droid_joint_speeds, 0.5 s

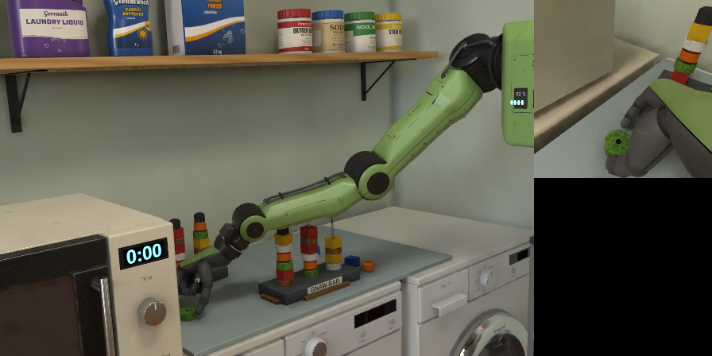R joints 39 19 39 -37 61, 699 -390 39, 39 24 -89, 53 -85 0, 27, tips 15 17 124, 15 76 126, 7 44 74, -10 40 66. Torso joints 824. Base. Camera 1114 745 508, -47 -86 -17, -87 49 -5

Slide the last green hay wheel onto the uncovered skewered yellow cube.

[0.04, -0.01, -0.12, 0.09, -0.01, 0.95, 0.000, 0.008, 0.000, 0.000, -0.018, 0.000, 0.000, 0.000, 0.000, 0.000, 0.000, 0.000, 0.000, 0.000, 0.000, 0.000]
